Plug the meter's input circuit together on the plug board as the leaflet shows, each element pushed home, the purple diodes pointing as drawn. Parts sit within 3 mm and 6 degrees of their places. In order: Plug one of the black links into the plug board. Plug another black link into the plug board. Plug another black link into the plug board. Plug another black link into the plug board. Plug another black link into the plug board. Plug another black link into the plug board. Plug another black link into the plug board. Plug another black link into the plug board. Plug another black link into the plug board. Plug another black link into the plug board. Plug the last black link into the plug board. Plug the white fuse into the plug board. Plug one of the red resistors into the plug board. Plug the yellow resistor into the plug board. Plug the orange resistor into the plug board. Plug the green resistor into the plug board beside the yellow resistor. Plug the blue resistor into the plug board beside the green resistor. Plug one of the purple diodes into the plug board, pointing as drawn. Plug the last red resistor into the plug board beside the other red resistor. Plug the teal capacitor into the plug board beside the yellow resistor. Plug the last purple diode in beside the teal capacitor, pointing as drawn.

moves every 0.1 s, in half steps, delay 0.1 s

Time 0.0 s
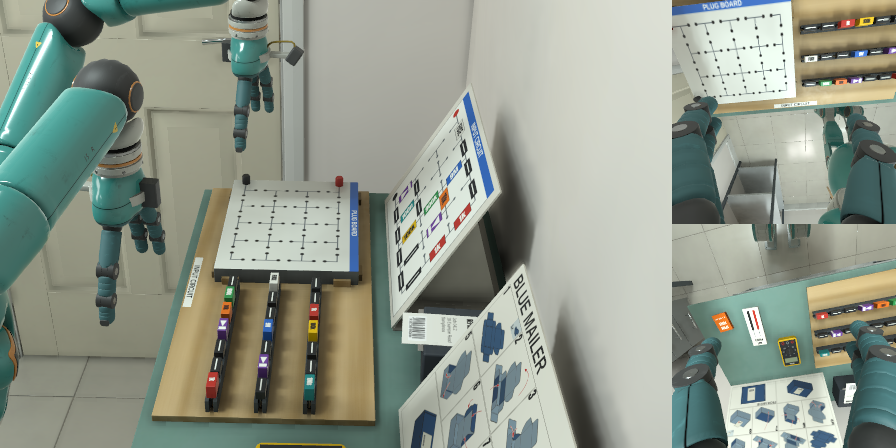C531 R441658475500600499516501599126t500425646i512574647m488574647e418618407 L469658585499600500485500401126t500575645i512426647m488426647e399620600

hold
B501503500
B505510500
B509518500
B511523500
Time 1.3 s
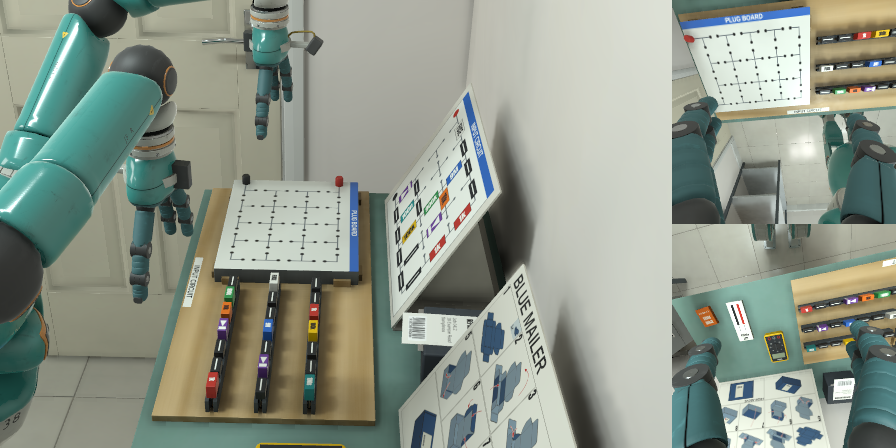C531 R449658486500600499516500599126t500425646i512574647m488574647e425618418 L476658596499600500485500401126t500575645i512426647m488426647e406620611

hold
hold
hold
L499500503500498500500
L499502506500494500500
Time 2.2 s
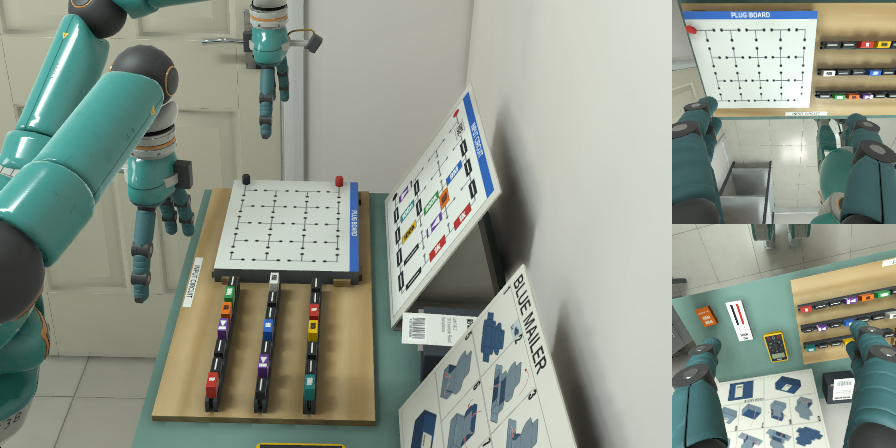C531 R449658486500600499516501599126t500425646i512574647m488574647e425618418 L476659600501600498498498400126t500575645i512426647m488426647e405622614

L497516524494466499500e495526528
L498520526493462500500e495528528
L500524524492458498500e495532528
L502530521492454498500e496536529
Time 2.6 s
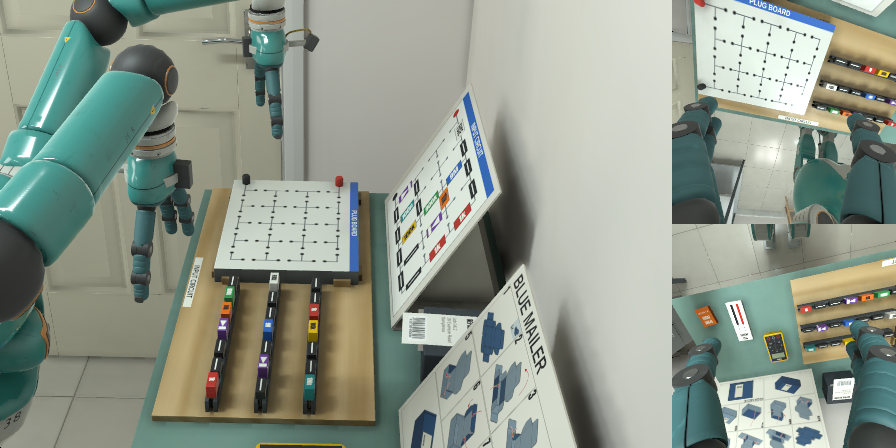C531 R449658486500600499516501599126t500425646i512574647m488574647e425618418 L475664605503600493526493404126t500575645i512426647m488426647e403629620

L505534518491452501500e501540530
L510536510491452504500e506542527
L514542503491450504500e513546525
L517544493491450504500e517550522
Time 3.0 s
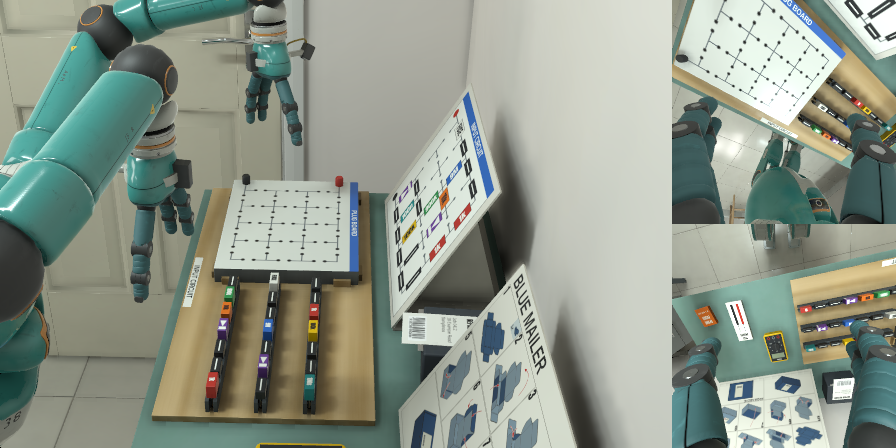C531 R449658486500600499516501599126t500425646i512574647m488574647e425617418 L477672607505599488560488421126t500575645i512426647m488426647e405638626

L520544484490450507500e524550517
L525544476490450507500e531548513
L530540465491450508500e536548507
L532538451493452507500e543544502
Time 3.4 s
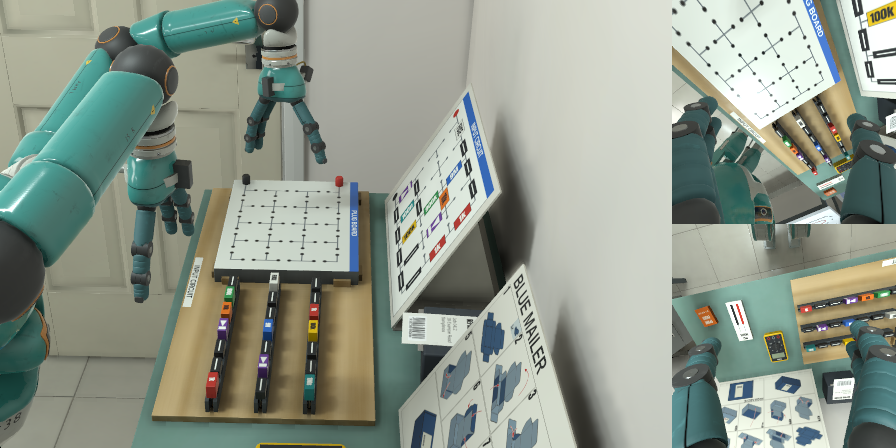C531 R449658486500600499516501599126t500425646i512574647m488574647e425618418 L482681603505598483583486446126t500575645i512426647m488426647e409646629

L535534442496454508500e552540494
L536528432496458508500e554532487
L537524419495460506500e557526480
L534522409497464507500e561520473
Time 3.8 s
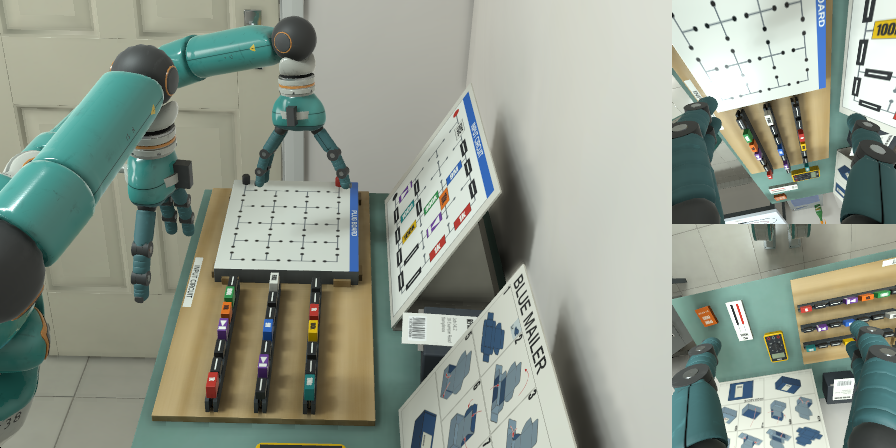C531 R449658486500600499516501599126t500425646i512574647m488574647e425617418 L490687589506598482597490477126t500575645i512426647m488426647e420655628

L530520399500470507500e569516463
L528516391500478507500e572510453
L522516383501486509500e573504443
L514514382505490507500e571498437
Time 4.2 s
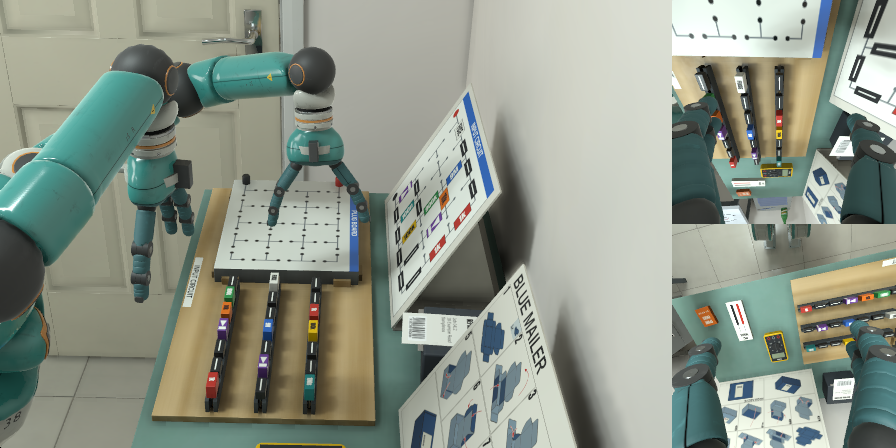C531 R449658486500600499516501599126t500425646i512574647m488574647e425617418 L496692566503598483600496497126t500575645i512426647m488426647e436659620

Re498498497 L506512389506496505500e562494435
L499508396508500504500e555488436
L496508409509500503500e548486436
Re498498501 L492506418510500500500e537480441
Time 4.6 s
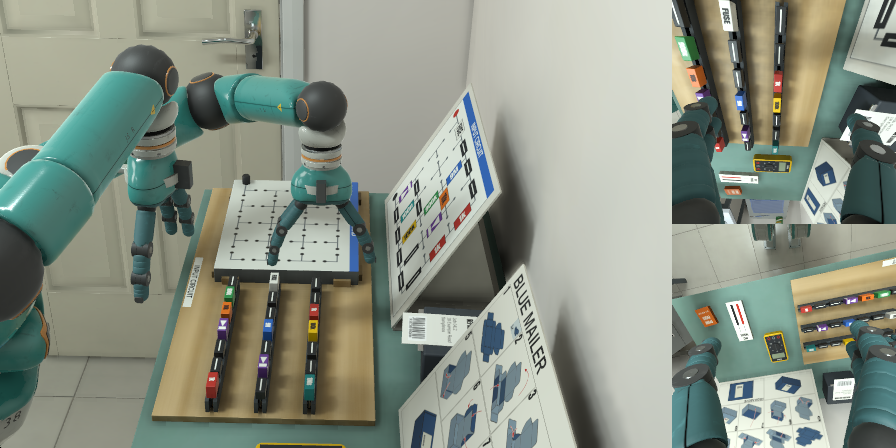C531 R449658486500600499516501599126t500425646i512574647m488574647e425617418 L497694540500600490600500500126t500575645i512426647m488426647e452657601

L491506431510502500500e529482444
L490502444508502502500e522482454
L491500455507500500500e516486463
L493500466506500498500e510486472
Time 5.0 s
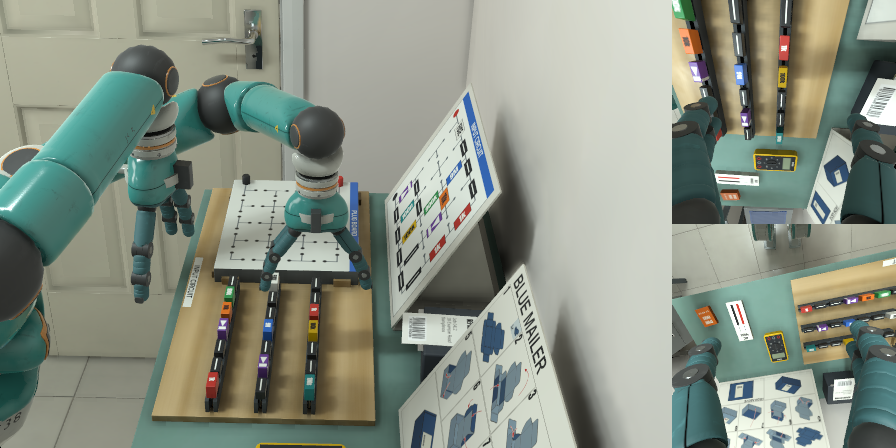C531 R449658486500600499516501599126t500425646i512574647m488574647e425617418 L495695527499600498600501500126t500575645i512426647m488426647e458653591

L494502477504500499500
L498498487502500499500
hold
hold
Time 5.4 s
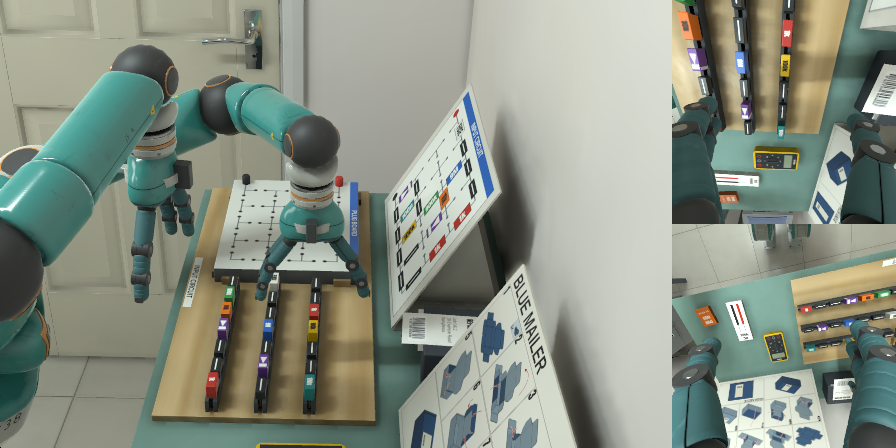C531 R449658486500600499516501599126t500425646i512574647m488574647e425617418 L495695523500600500600500500126t500575645i512426647m488426647e459652588

hold
R498500482 L500506500t500492500i500509500m500509500
R494500463 L500510500t500488500i500512500m500512500
R491500441 L500510500t500489500i500511500m500511500
R488500426 L500510500t500491500i500511500m500511500
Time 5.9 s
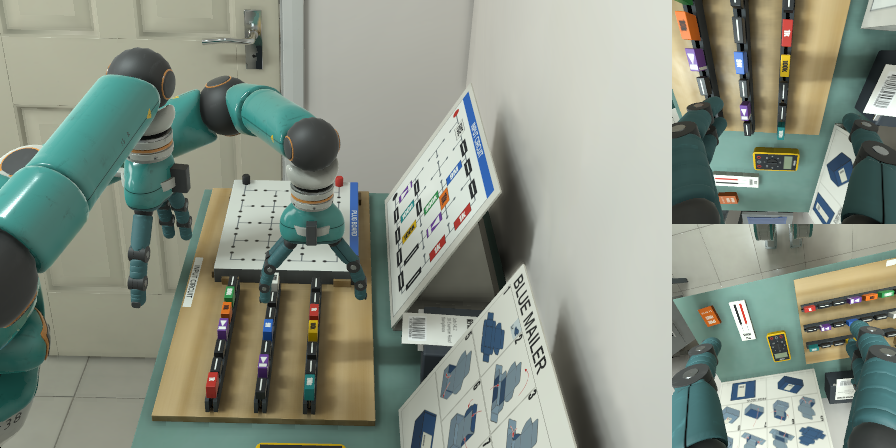C531 R448658481500600499516501599126t500425646i512574647m488574647e423619411 L495697523500600500600500500112t500566646i512436647m488436647e459652588

R486500420 L499510498t500493500i500511500m500511500
R487500417e464512433 L500512500t500494500i500511500m500511500
R488500419 L500518500t500494500i500511500m500511500
R487500421 L498524501t500494500i500511500m500511500
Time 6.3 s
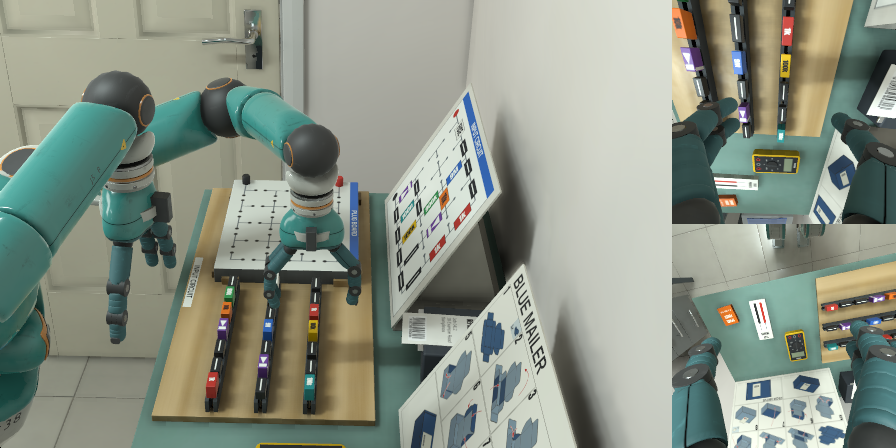C531 R446658465500600500516500599126t500425646i512574647m488574647e418621400 L495699523500600500600500500093t500558646i512447647m488447647e459653588

R490500436 L500528500t500493500i500511500m500511500
R492500457 L500526500t500492500i500511500m500511500
R497500478 L500526500t500491500i500512500m500512500
L500526500t500491500i500505500m500505500
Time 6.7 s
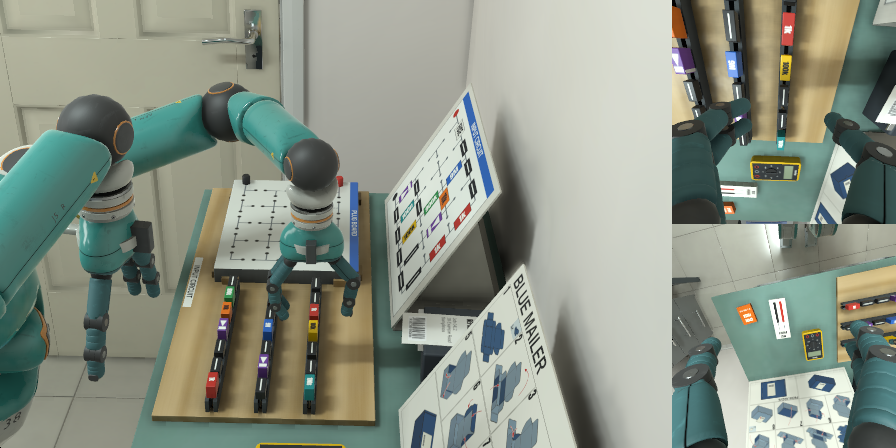C531 R443658450500600500516500599126t500425646i512574647m488574647e411625389 L494705523500600500600500500069t500548646i512462647m488462647e459656589

L500524500t500491500i500505500m500505500
L500524500t500491500
L500524500t500498499i500504499m500504499
L500522500500502500500t500486497i500513497m500513497
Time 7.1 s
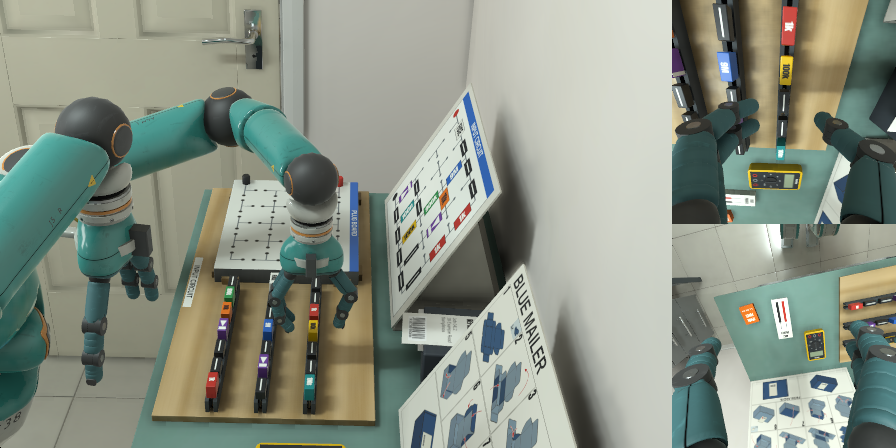C531 R443658450500600499516501599126t500425646i512574647m488574647e411625389 L494711523500600500600500500053t500538646i512468647m488468647e460659590

L500522500t500497500i500501500m500501500
L500522500t500487498i500507499m500507499
L500514500t500501501i500495501m500495501
hold
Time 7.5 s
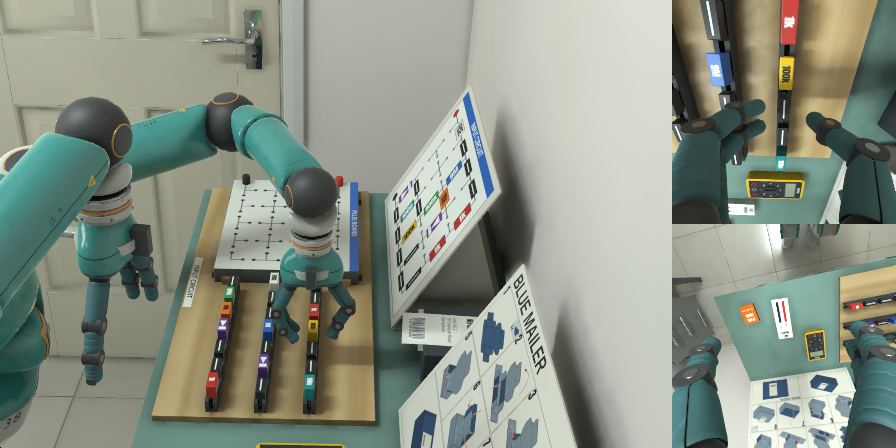C531 R443658450500600499516501599126t500425646i512574647m488574647e411625389 L494715523500600500600500499037t500528645i512474646m488474646e460661590

hold
hold
L501516497t500496500i500504500m500504500
L499530496t500488500i500512500m500512500
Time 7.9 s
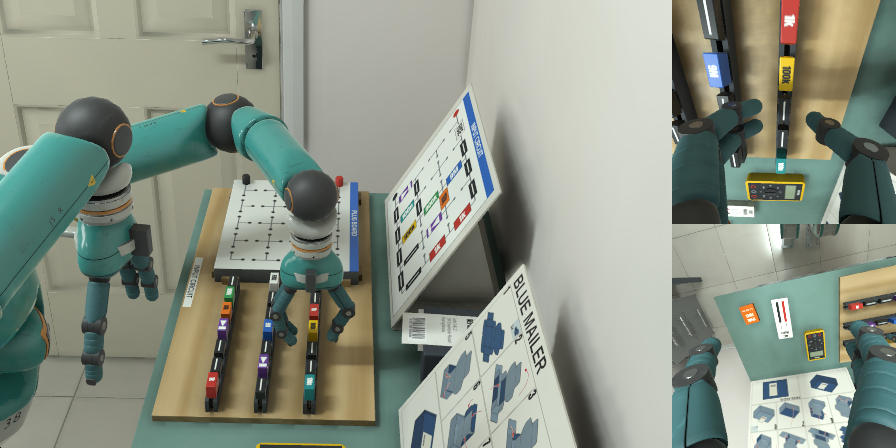C531 R443658450500600499516501599126t500425646i512574647m488574647e411625389 L494716523500600500600500499044t500531646i512470646m488470646e460661590

R500500500 L501530497t500488500
L502518499t500488500i500512500m500512500
L500508500t500494500i500505500m500505500
Lt500491497i500507498m500507498
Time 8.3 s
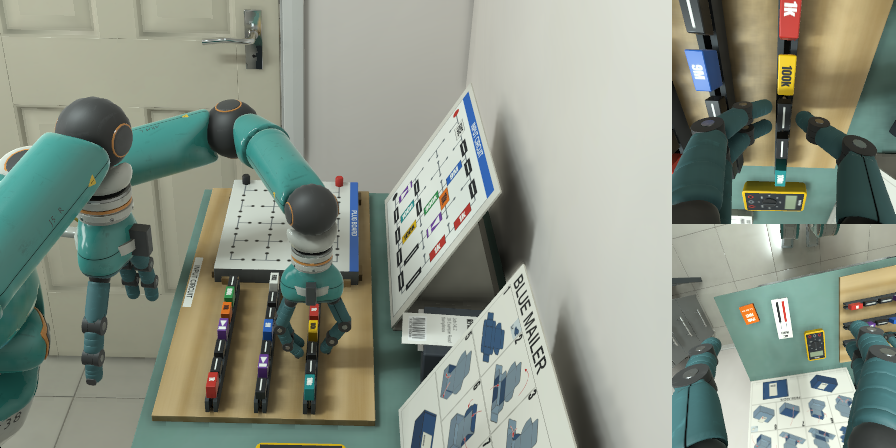C531 R443658450500600499516501599126t500425646i512574647m488574647e411625389 L494721523500600500600500499018t500518646i512483647m488483647e461663590

Lt500497500i500503500m500503500
Lt500496500i500504500m500504500
L500488500t500493497i500505498m500505498
L500472500t500480489i500515493m500515493
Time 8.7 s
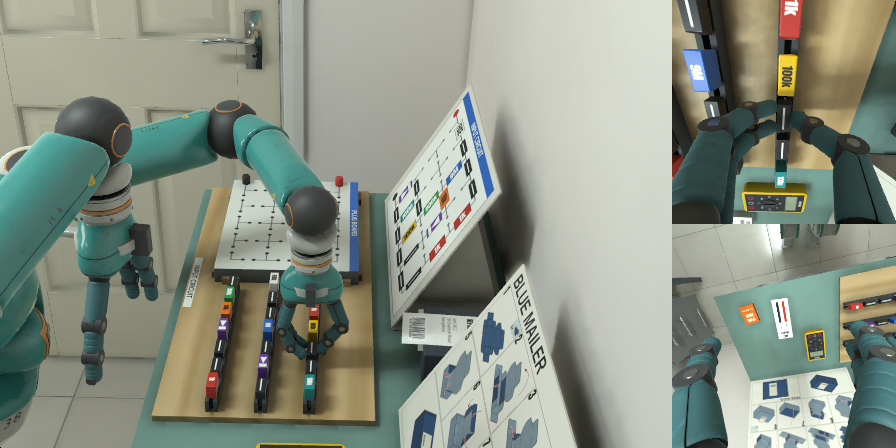C531 R443658450500600499516501599126t500425646i512574647m488574647e411625389 L494721523500600500600500499012t500515645i512486646m488486646e460663590

L500452500t500471482i500522489m500522489
L499440503t500473484
L501446516501500502500t500472483i500524488m500524488
L504462534t500471483i500525488m500525488
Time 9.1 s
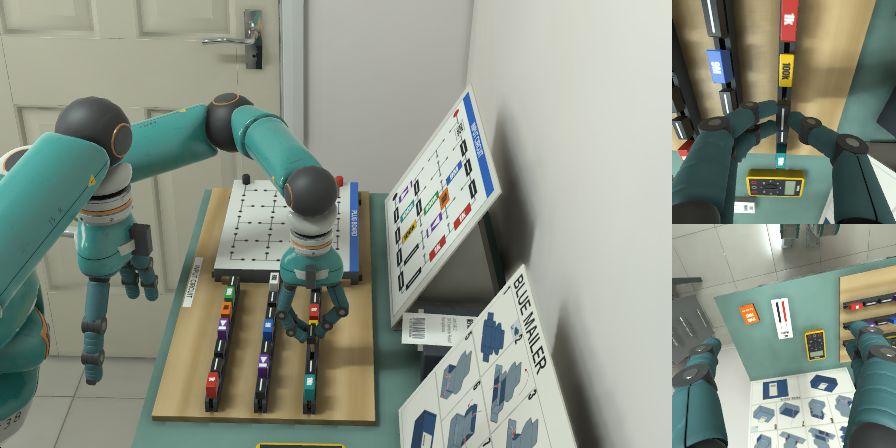C531 R443658450500600499516501599126t500425646i512574647m488574647e411625389 L494710523500600500600500499008t500511644i512487646m488487646e459658590

L506480559t500471482
L508494582e468492556
L509500598501500502500e460492562
L510502603
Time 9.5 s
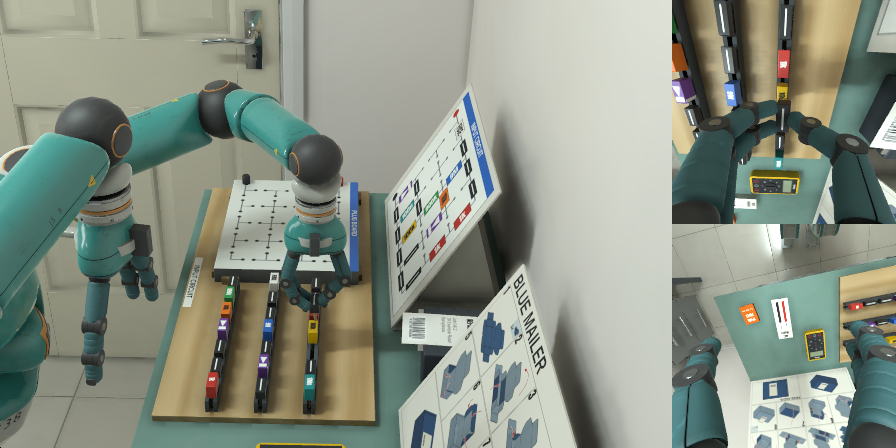C531 R443658450500600499516501599126t500425646i512574647m488574647e411625389 L496706538499600500600501499007t500511644i512487646m488487646e453656601

L510502603499500503500
L511500604
L510500607
L509500605
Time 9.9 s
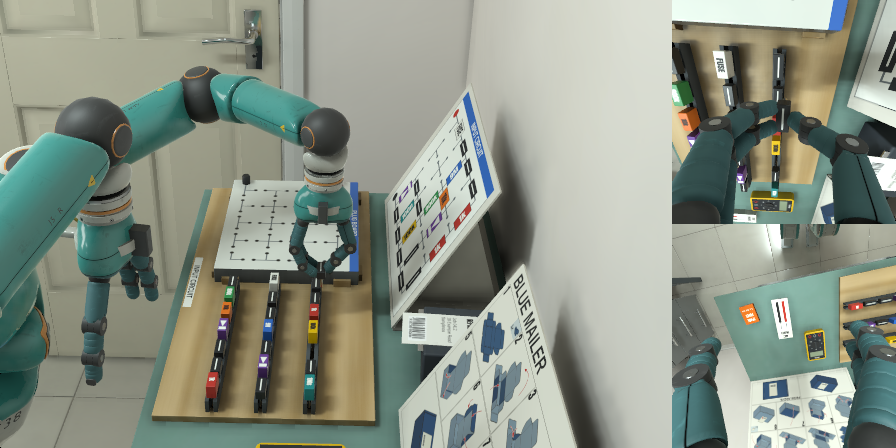C531 R443658450500600499516501599126t500425646i512574647m488574647e411625389 L498707561498600500600502499007t500511644i512487646m488487646e443656613

L511498604501500502500t500472483
L511500604
L511500604
L511500604
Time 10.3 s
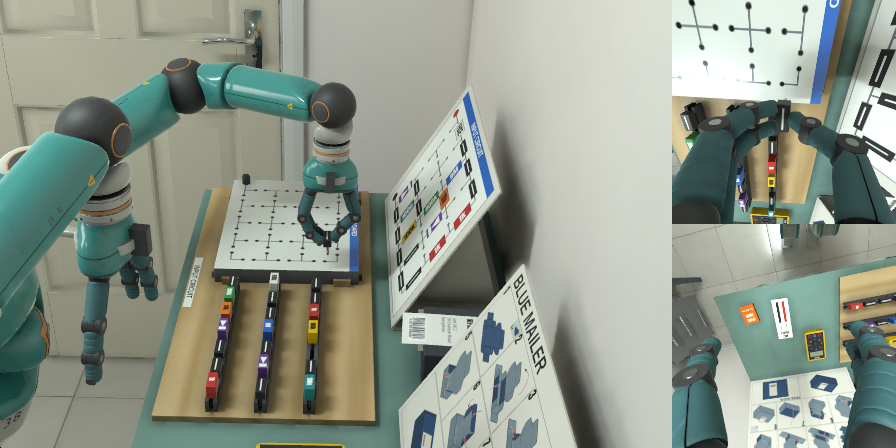C531 R443658450500600499516501599126t500425646i512574647m488574647e411625389 L500707584496600499600504499007t500511644i512487646m488487646e435656619

L509500605501500502500
L509500605
L510502600
L510504593503498501500e496494501
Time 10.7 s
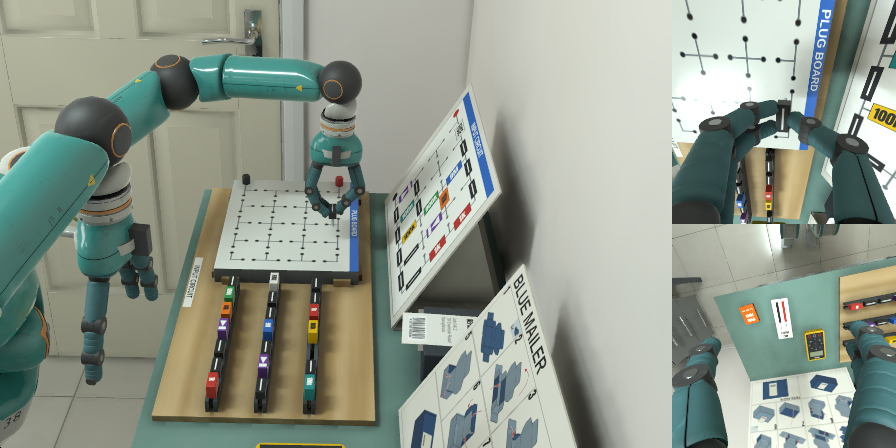C531 R443658450500600499516501599126t500425646i512574647m488574647e411625389 L502707608495600499600505499007t500511644i512487646m488487646e432657622

L506508573e502498499
L506506552e502502499
L502506528e503504501
hold
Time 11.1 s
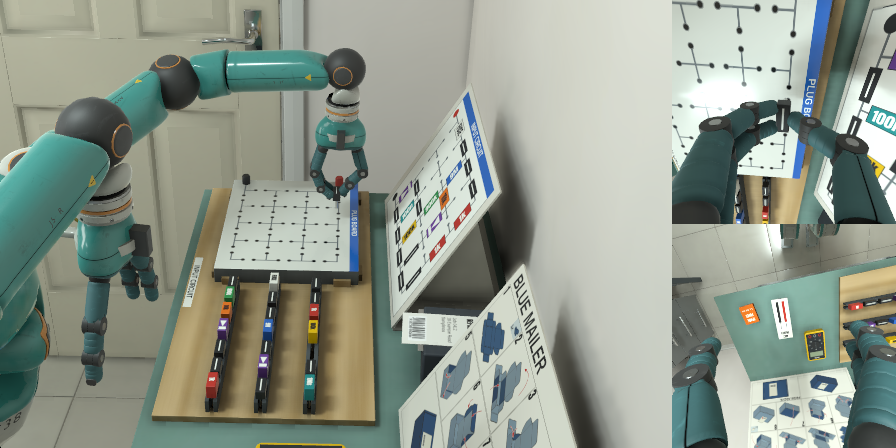C531 R443658450500600499516501599126t500425646i512574647m488574647e411625389 L504708622495600500600505500007t500511644i512487646m488487646e432657622

hold
hold
L500500500500500500500
hold
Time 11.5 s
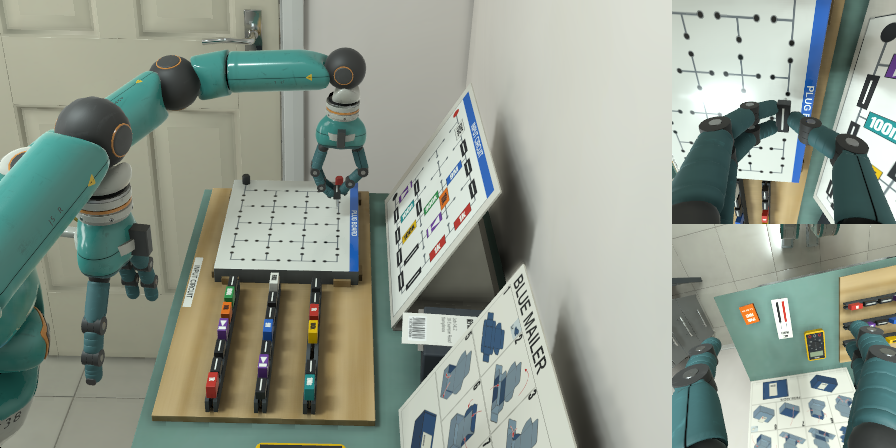C531 R443658450500600499516501599126t500425646i512574647m488574647e411625389 L504708622495600500600505499007t500511644i512487646m488487646e432657622

L502508499499502503500
L506524498497502507500
L508532497498502508500
L503530498
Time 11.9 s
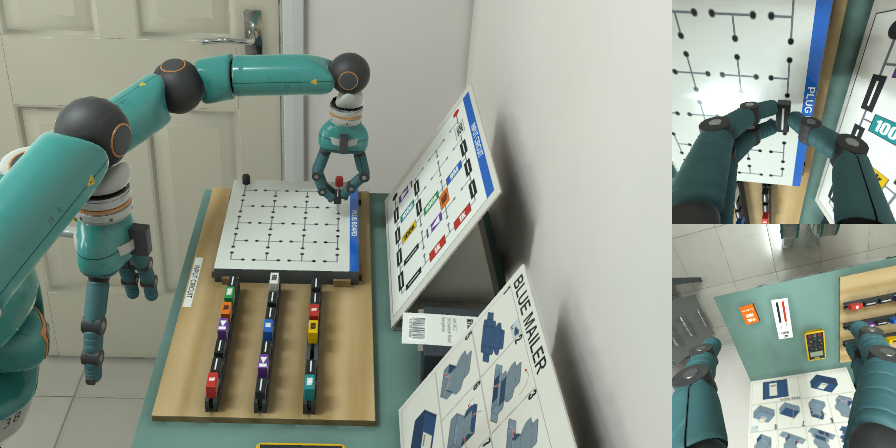C531 R443658450500600499516501599126t500425646i512574647m488574647e411625389 L504712622491600499600509498007t500511644i512487646m488487646e435659620

L500526500
L498526501
L500528500
L500534500
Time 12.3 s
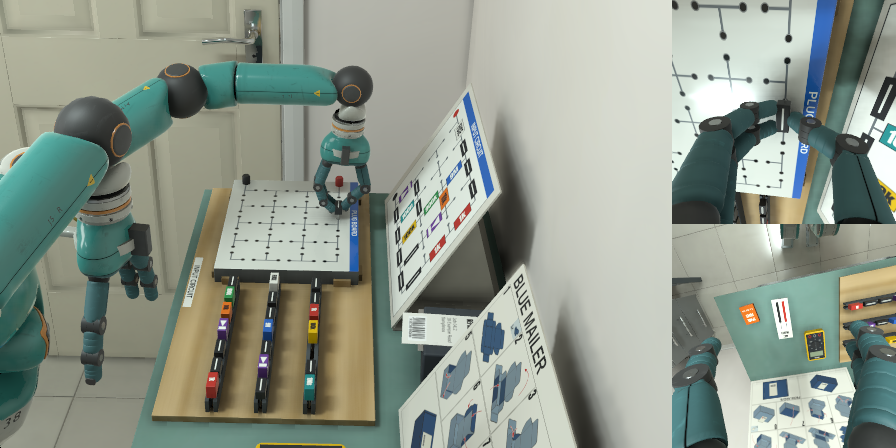C531 R443658450500600499516501599126t500425646i512574647m488574647e411625389 L504717622491600500600509498007t500511644i512487646m488487646e435660620

L500532500
L498532501
L500520500t500471482
L500506500
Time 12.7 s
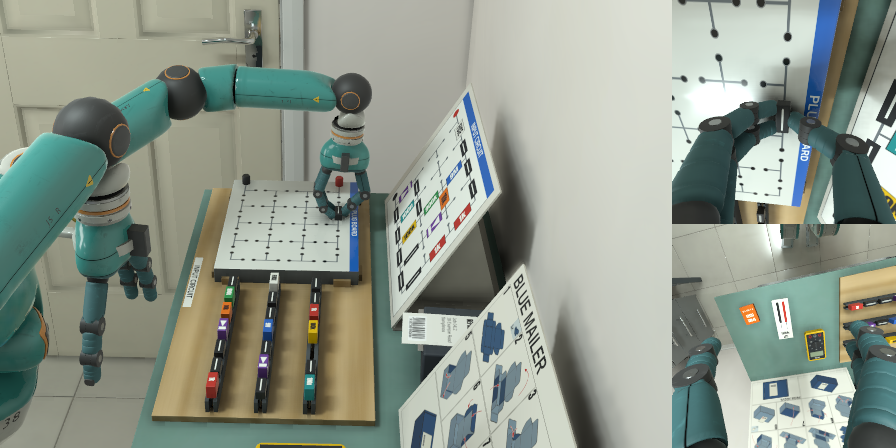C531 R443658450500600499516501599126t500425646i512574647m488574647e411625389 L504720622492600500600508498007t500511643i512487645m488487645e435661621

L498498501
hold
hold
hold
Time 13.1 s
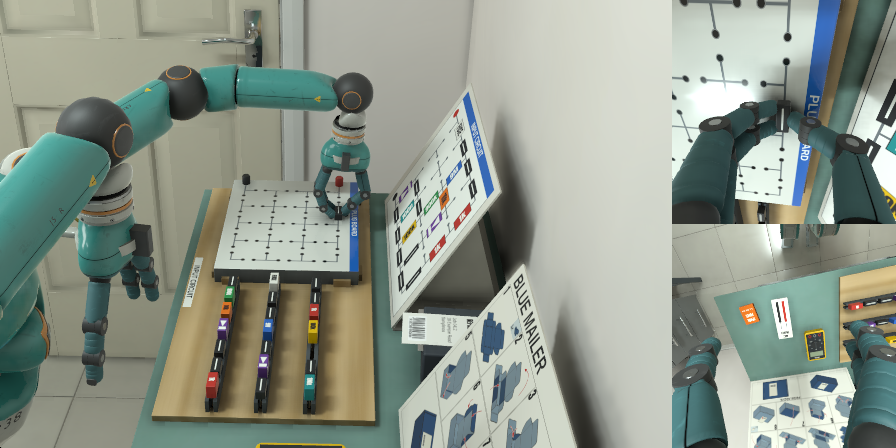C531 R443658450500600499516501599126t500425646i512574647m488574647e411625389 L504719622491600500600509498007t500511643i512487646m488487646e435661621

hold
Lt500484493i500513495m500513495
L500502500t500501500i500501500m500501500
L500500500t500501500i500499500m500499500
L500494500t500502500i500497500m500497500
L500474500t500502500i500496500m500496500
L499456498t500508500i500492500m500492500
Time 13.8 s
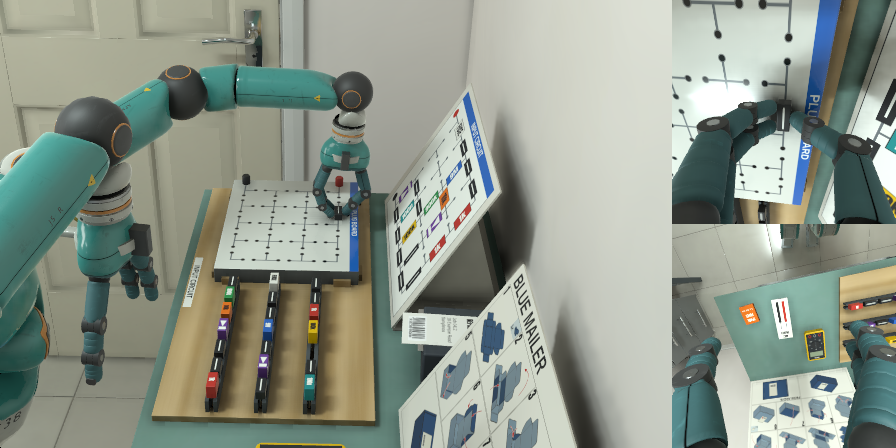C531 R443658450500600499516501599126t500425646i512574647m488574647e411625389 L504718622490600500600509498013t500515644i512484646m488485646e435661621

L499460484499500498500t500516500i500486500m500486500
L496478466t500515501
L495490443m500491500
L495496421501500497500i500496500
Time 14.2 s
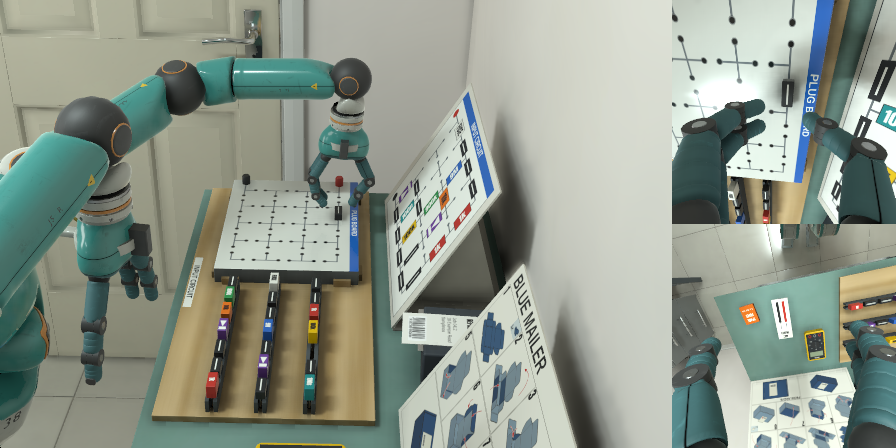C531 R443658450500600499516501599126t500425646i512574647m488574647e411625389 L504711615491600499600509498042t500530645i512471646m488471646e434658621

L491500405
L489500399e509492492
L491500395499500498500
L491500395
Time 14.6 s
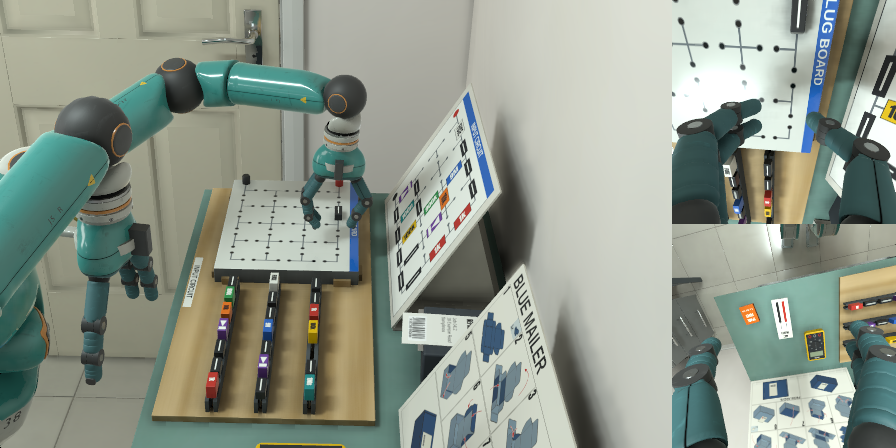C531 R443658450500600499516501599126t500425646i512574647m488574647e411625389 L502711593494600500600506498045t500531645i512469646m488469646e435657619

L489500396499500498500
L489500396
L489500396499500498500
L491500395499500498500e536496464
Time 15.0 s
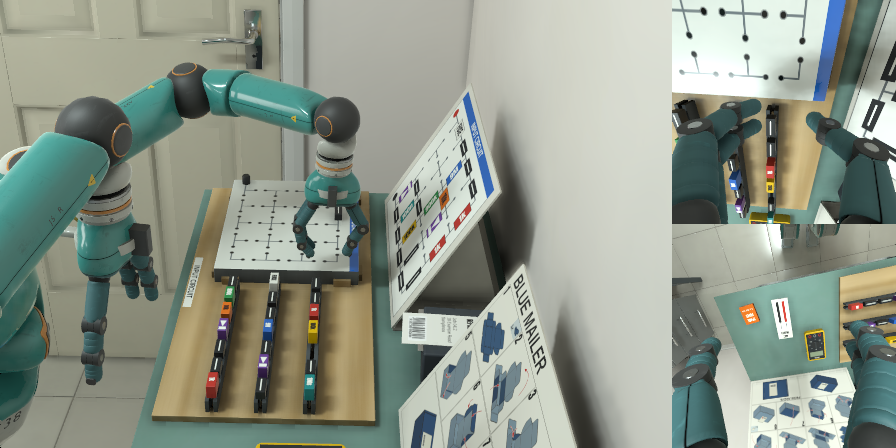C531 R443658450500600499516501599126t500425646i512574647m488574647e411625389 L499711570495600500600505498045t500531645i512469646m488469646e442658614

L491500395499500498500e538496460
L490500397499500498500
L490500397499500498500
L489500396499500498500
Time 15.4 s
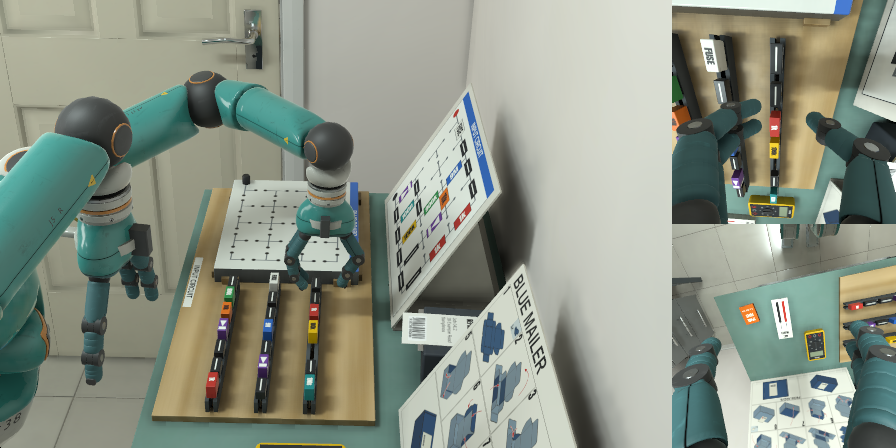C531 R443658450500600499516501599126t500425646i512574647m488574647e411626389 L498711550496600500600504498045t500531645i512469646m488469646e449658607

L489500396499500498500
L490502397501500497500
L492506399499500496500
L491510409
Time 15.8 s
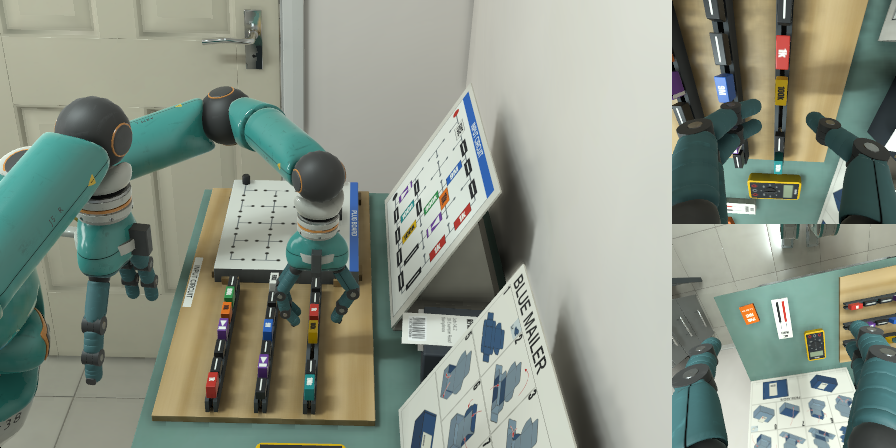C531 R443658450500600499516501599126t500425646i512574647m488574647e411625389 L495712524499600500600501498045t500531645i512469646m488469646e460659589

L492518428
L495524447499500498500
L498518472
hold
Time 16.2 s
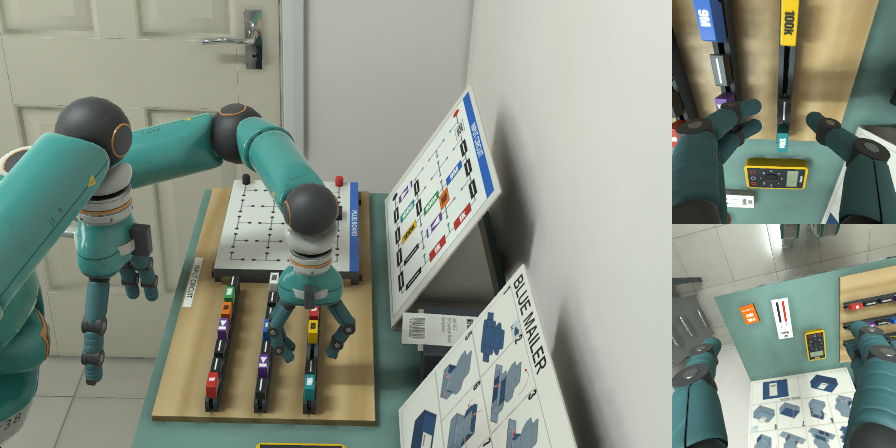C531 R443658450500600499516501599126t500425646i512574647m488574647e411626389 L494715512500600500600500498045t500531645i512469646m488469646e464661581

hold
hold
L501514502t500492500i500508500m500508500
L501528502t500489500i500511500m500511500e499504503
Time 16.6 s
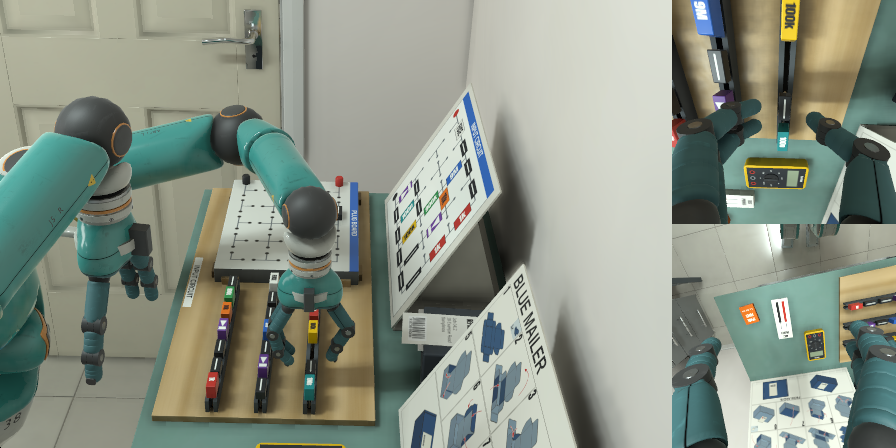C531 R443658450500600499516501599126t500425646i512574647m488574647e411625389 L494717512500600500600500498042t500530645i512471646m488470646e464662580

L500528500t500489500i500511500m500511500e499506503
L500520500t500489500i500511500m500511500
Lt500490500i500511500m500511500
Lt500493497i500506498m500506498
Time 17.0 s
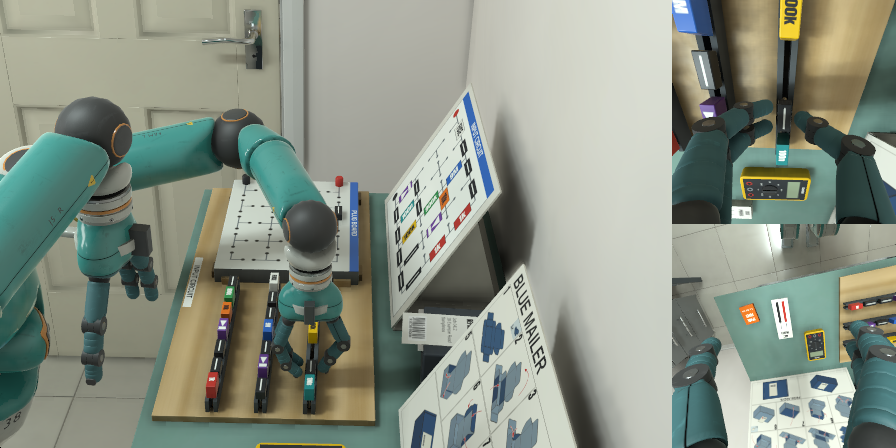C531 R443658450500600499516501599126t500425646i512574647m488574647e411625389 L494721512500600500600500498014t500516645i512484646m488484646e464663581

Lt500498500i500502500m500502500
L500498500t500493497i500505498m500505498
L500488500t500480491i500515494m500515494
L500472500500498500500t500470482i500525488m500524488
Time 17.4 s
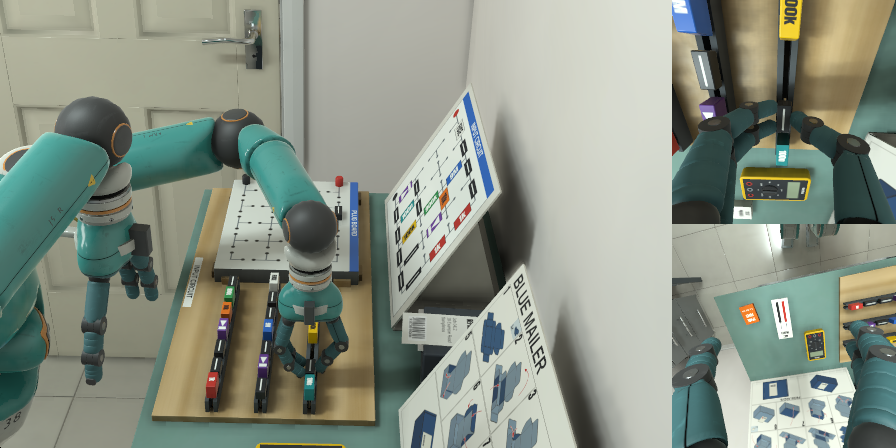C531 R443658450500600499516501599126t500425646i512574647m488574647e411625389 L494720512500600500600500498009t500513644i512487646m488486646e464663581

L500452500500488500500t500469481i500526487m500526487
L499440503501478502500t500471483m500525488
L496444512501470502500t500472483i500525488
L491460526499466503500i500524488m500524488
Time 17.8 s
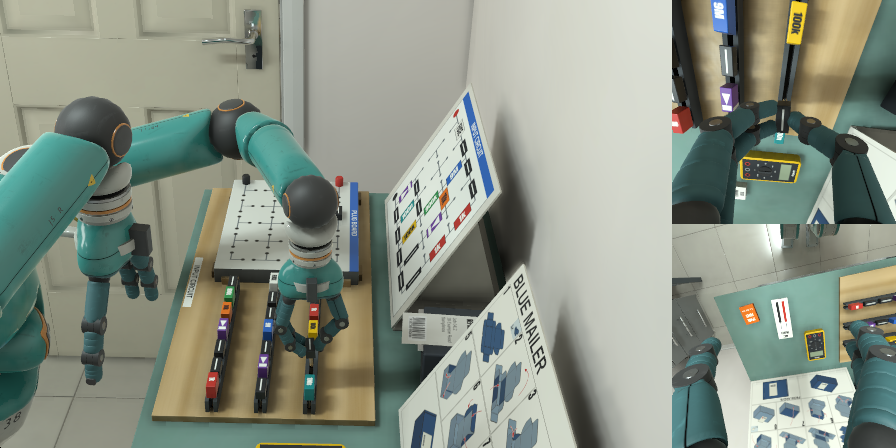C531 R443658450500600499516501599126t500425646i512574647m488574647e411625389 L494709513500600500599500513007t500512644i512487646m488487646e463657581

L484478547498466501500t500473484m500524489
L479494565500464500500
L474500576499464503500
L473500581499466503500
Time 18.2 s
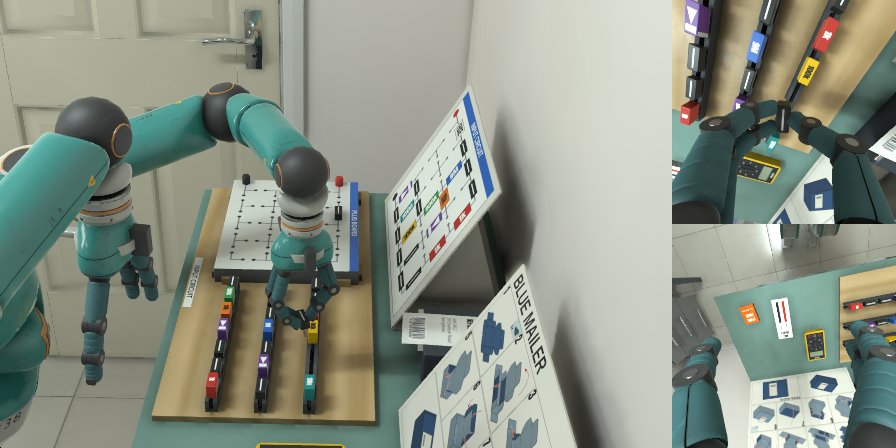C531 R443658450500600499516501599126t500425646i512574647m488574647e411625389 L490706524499600499593501537007t500512644i512487646m488487646e459656589

L474500583499464503500i500523489m500523489
L473502581499464503500t500474485
L472500582499466503500e441488567
L473500584499466503500e438488562
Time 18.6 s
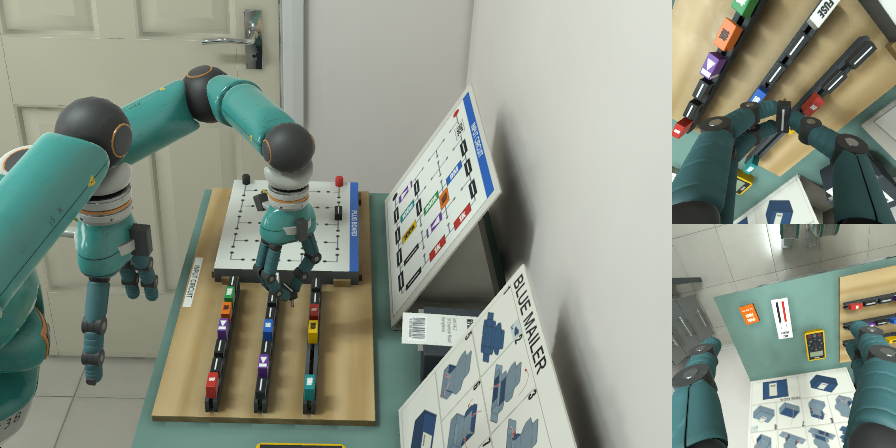C531 R443658450500600499516501599126t500425646i512574647m488574647e411625389 L484706542498600498580503560007t500512644i512487646m488487646e449655606

L473500584498464501500e433492561
L473500581500464500500e432492554
L473500581501464502500e431490547
L473500581499466503500
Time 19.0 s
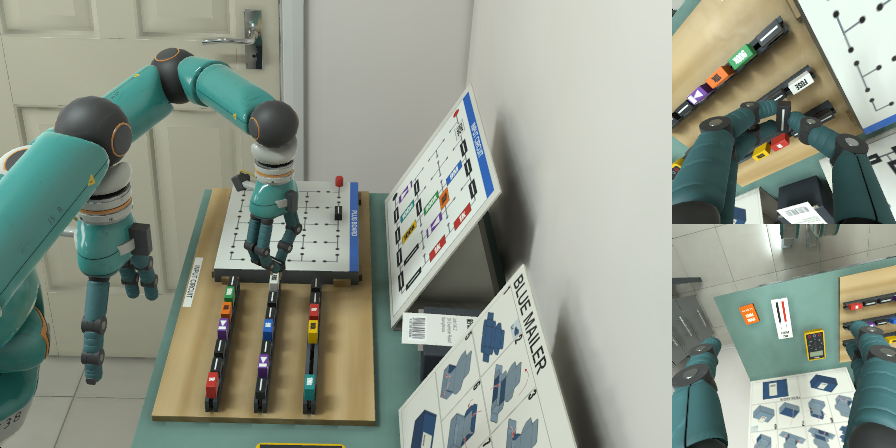C531 R443658450500600499516501599126t500425646i512574647m488574647e411625389 L477706563498600497557503582007t500512644i512487646m488487646e430652622

L473500584498464501500
L473500584498464501500
L472500582499466503500
L473500581499466503500
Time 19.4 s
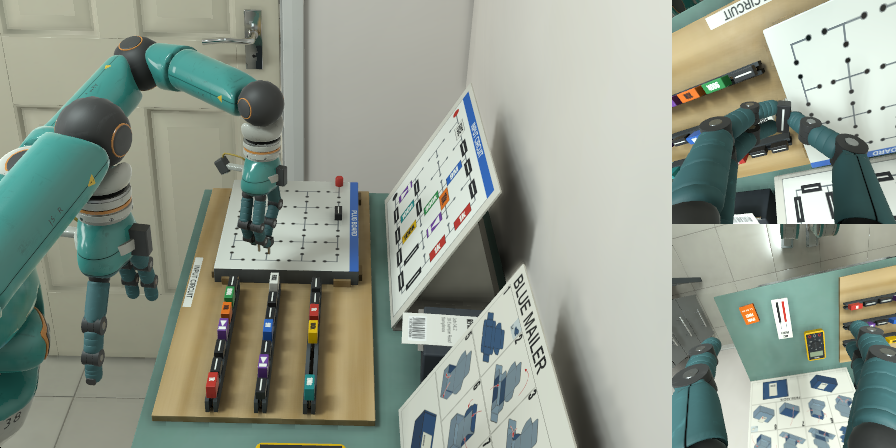C531 R443658450500600499516501599126t500425646i512574647m488574647e411625389 L472706579498600495536505593007t500512644i512487646m488487646e417651628

L475502580500464500500
L478504573500464500500
L479506558500468500500
L487508541500476500500t500475486m500522489
